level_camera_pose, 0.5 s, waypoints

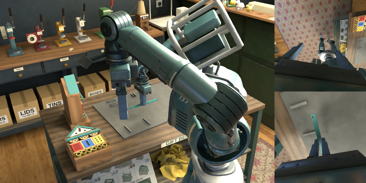R -10 829 1403, -1 100 -2, -48 1 88, 11. L -59 399 680, 0 100 0, -8 0 100, 110. Base. Camera 935, -2 48 88, 100 5 0
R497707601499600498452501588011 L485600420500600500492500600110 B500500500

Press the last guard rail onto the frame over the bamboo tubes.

R470706563500600499452501588000
